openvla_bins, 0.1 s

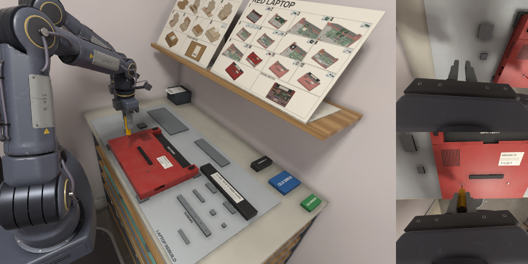R -272 -30 848, -9 83 55, 64 47 -60, 16. L -371 -123 1052, -10 83 55, 58 50 -64, 15. Base. Camera 620, 10 -83 -55

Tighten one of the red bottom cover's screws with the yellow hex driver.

128 128 128 124 165 152 0 128 128 128 128 128 128 35 128 128 128
